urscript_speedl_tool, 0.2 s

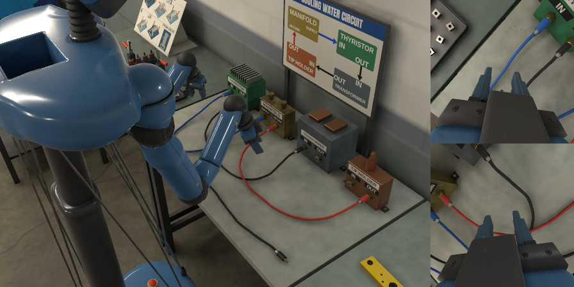R 86 1109 1355, 36 92 17, 3 17 -99, 42. L -146 1110 1721, 11 93 35, 91 5 -40, 42. Base. Camera 1223, -4 63 78, 100 6 0

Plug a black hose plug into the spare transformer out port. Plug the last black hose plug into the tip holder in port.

speedl(in_tool([0.010, 0.222, -0.037, -0.20, 0.12, 0.49]), a=5) # right
rq_move(142) # right
speedl(in_tool([-0.099, -0.072, -0.043, 0.14, -0.01, -0.53]), a=5) # left
rq_move(142) # left
set_base([0.000, 0.000, 0.00])
